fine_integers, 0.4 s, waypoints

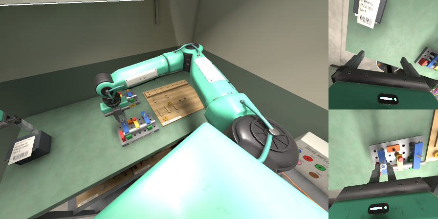R 515 -99 985, 0 0 -100, -20 -98 0, 21. L 566 239 1093, 0 0 -100, 0 -100 0, 110. Base. Head -40 48. Camera 116 -50 1441, 51 -43 -75, -64 -77 0
51497,-9919,98512,31240,-3162,-55,2060,56636,23851,109301,31411,4,-28,11000,0,0,0,-6949,8428

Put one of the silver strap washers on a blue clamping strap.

51424,-9850,97056,31248,-3025,-70,40,56643,23875,109293,31410,4,-20,11000,-3,6,3,-6942,8426
